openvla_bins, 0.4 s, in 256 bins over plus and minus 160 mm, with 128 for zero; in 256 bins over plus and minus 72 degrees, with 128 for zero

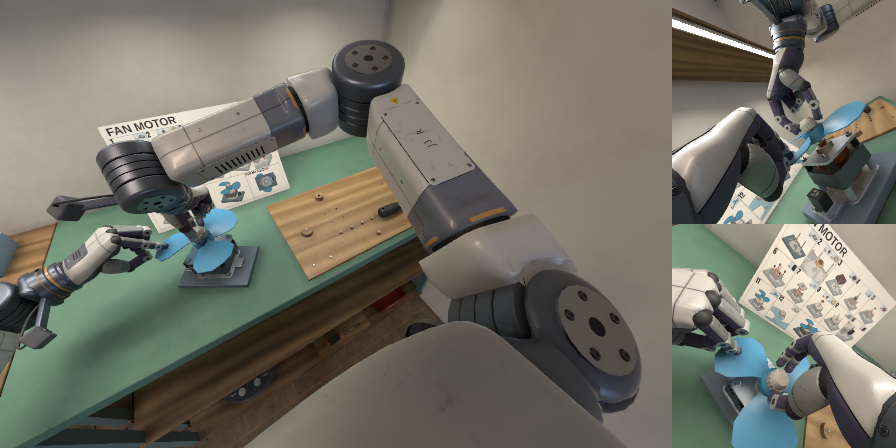R -302 14 487, 1 69 72, -44 -65 62, 36, tips 15 21 124, 24 72 125, 6 72 125, -10 40 62, -21 39 57. L -379 47 490, 56 -4 82, -39 87 31, 0, tips 21 -44 80, 17 -46 124, 6 -44 75, -10 -40 66, -22 -39 60. Base. Camera 512, 0 -69 -73

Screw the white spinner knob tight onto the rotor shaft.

129 128 128 127 77 75 97 128 128 128 128 128 128 128 128 128 128 128 130 128 128 128 128 128 128 128 128 128 0 128 128 128 127 127 128 128 128 128 128 128 128 128 128 128 128 128 128
